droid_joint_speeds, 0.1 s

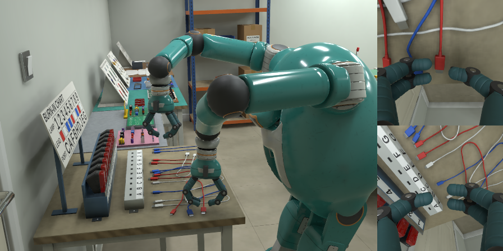R joints 104 52 -87 98 101 -78 -87, 473 -105 179, 2 2 -100, -90 45 -1, 19, tips 0 -19 130, 12 17 131, -12 17 131. L joints 97 42 -104 116 75 -67 87, 368 100 21, 9 11 -99, -98 19 -7, 22, tips 0 20 130, 12 -19 131, -12 -19 131. Torso joints 479. Base. Camera 521 1140 587, -11 -95 -29, -99 12 -4

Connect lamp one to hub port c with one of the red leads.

[0.00, 0.00, 0.00, 0.00, 0.00, 0.00, 0.00, 0.85, 0.000, 0.000, 0.000, 0.000, 0.000, 0.000, 0.000, 0.000, 0.000, -0.02, -0.05, -0.01, -0.03, -0.03, 0.01, 0.03, 0.82, 0.000, 0.000, 0.000, 0.000, 0.000, 0.000, 0.000, 0.000, 0.000, 0.000, 0.000, 0.000, 0.00]
